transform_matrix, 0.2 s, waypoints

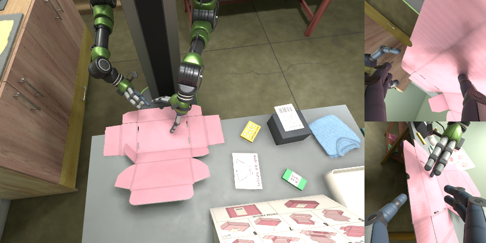R 330 -83 45, 70 63 -34, 55 -17 82, 74, tips 0 -46 146, 12 45 147, -12 45 147. L 404 3 49, -7 -66 -75, 83 37 -41, 126, tips 0 76 145, 12 -74 147, -12 -74 147. Base. Camera 843 67 819, -46 1 -89, 12 99 -5
right matrix: -0.458 0.546 0.702 0.330 0.759 -0.172 0.628 -0.083 0.464 0.820 -0.335 0.045; gripper: 0.074; thumb: 0.000 -0.046 0.146; index: 0.012 0.045 0.147; middle: -0.012 0.045 0.147
left matrix: -0.546 0.834 -0.072 0.404 0.657 0.373 -0.655 0.003 -0.520 -0.405 -0.752 0.049; gripper: 0.126; thumb: 0.000 0.076 0.145; index: 0.012 -0.074 0.147; middle: -0.012 -0.074 0.147
base: 0.000 0.000 0.000

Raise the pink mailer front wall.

right matrix: -0.471 0.542 0.696 0.350 0.754 -0.162 0.636 -0.080 0.457 0.825 -0.333 0.018; index: 0.012 0.046 0.147; middle: -0.012 0.046 0.147
left matrix: -0.589 0.799 -0.123 0.399 0.649 0.377 -0.660 0.005 -0.481 -0.469 -0.741 0.036; thumb: 0.000 0.082 0.143
